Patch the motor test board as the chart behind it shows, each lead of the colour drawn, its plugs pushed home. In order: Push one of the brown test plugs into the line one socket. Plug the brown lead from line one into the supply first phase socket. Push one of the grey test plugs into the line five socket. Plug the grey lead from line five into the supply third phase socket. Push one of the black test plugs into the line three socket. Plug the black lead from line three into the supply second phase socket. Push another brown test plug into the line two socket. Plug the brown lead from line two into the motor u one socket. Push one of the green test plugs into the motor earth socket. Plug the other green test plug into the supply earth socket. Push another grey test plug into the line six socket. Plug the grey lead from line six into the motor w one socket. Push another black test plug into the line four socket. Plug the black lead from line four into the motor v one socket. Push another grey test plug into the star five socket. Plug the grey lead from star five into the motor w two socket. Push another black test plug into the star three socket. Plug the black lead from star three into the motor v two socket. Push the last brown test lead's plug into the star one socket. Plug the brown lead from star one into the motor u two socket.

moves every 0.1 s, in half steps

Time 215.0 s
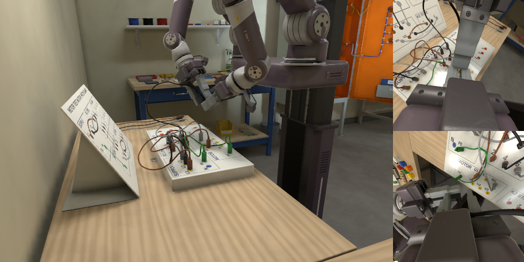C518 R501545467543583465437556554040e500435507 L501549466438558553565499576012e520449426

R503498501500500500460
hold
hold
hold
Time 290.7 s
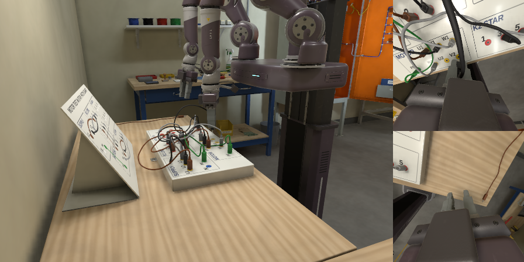C518 R477562573485599498428490569024e497435568 L507574488502600500519500598012e516448484

R475522625519542481500
R474522623514542484500e475534555 Le500502500
R475530616506542487500e469542568
R478546602498540489500e474560569
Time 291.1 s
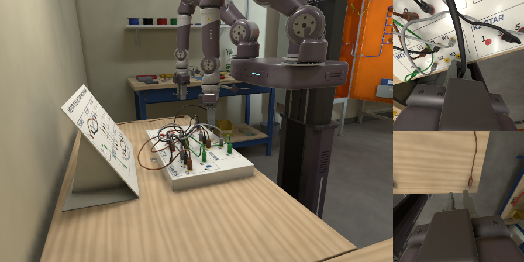C518 R473568594496600507447492585024e491443580 L507574488502600500519500598012e516448484

R481564580493534492500e483578564 L502500499
R486570558491526496500e487582555
R494562536493516500500e490572541
R496544521e493550523
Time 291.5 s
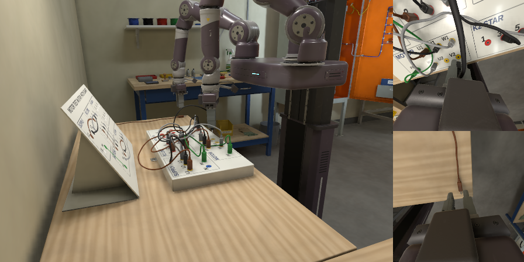C518 R470583608501600500465501594024e488458592 L507574489502600500519500598012e515448484

R499524510500502500500e496530512
R499510503e496516505
Re499506503
hold
hold
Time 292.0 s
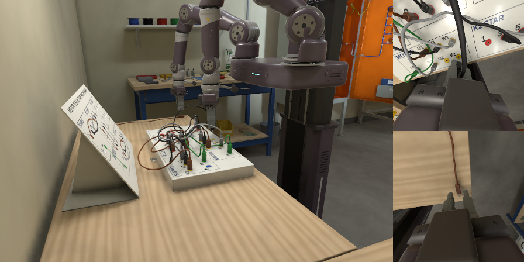C518 R469585609502600500465501594024e488462593 L507574488502600500519500598012e515448484

hold
hold
hold
hold
R503496498
hold
hold
R502498499
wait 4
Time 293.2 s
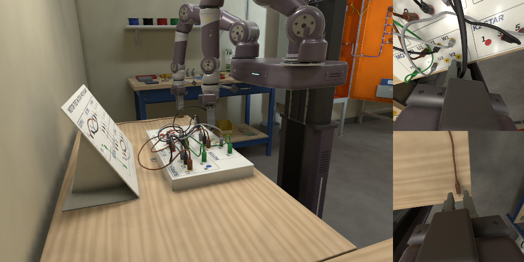C518 R469585609502600500465501594024e488462593 L507574488502600500519500598012e515448484

R509506499501502502500 L504512500501502502500
R517514501501504502500 L506524499499502503500
R524528504498506501500 L506526499
R526536505498506501500e502518515 L503522498e501524502
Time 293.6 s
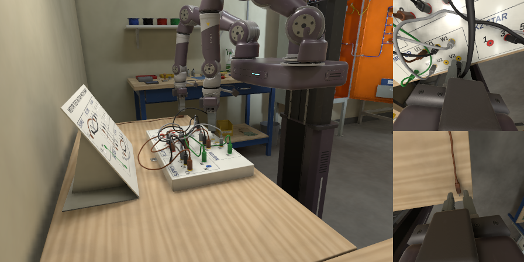C518 R472589609501600500467501595024e488465595 L507578489501600499520500598012e514452485

R518540503 L502518499
R509534499 L499514498
R504524500 L501510497
R502514499 L501508497
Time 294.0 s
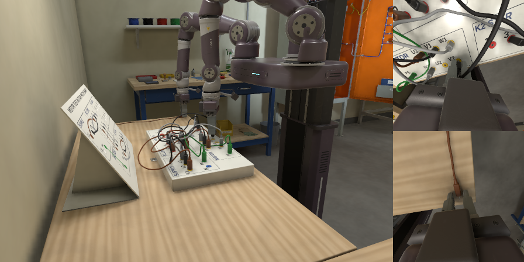C518 R474596610501600499469501595024e488471597 L507581489502600499520500598012e514455485

R502506499
hold
hold
hold
